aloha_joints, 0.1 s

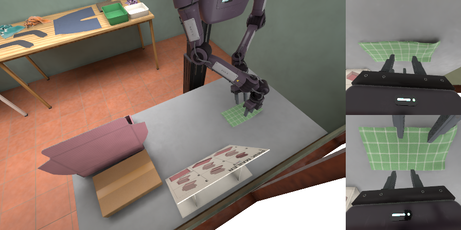R joints 21 -6 -39 54 -17 -70 49, 463 36 61, 6 0 -100, -10 99 -1, 39. L joints -6 20 -57 90 30 -49 26, 368 59 61, 50 -2 -87, 12 99 4, 48. Torso joints 943. Base. Camera 774 -606 885, -52 22 -83, 45 89 -4
[-0.097, 0.350, -0.997, 1.566, 0.525, -0.853, 0.458, 0.44, 0.361, -0.111, -0.684, 0.936, -0.298, -1.223, 0.863, 0.36, 0.943, 0.000, 0.000, 0.000]

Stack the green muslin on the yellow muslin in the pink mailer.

[-0.093, 0.332, -1.002, 1.549, 0.549, -0.854, 0.464, 0.45, 0.393, -0.108, -0.704, 0.900, -0.377, -1.200, 0.962, 0.36, 0.944, 0.000, 0.000, 0.000]
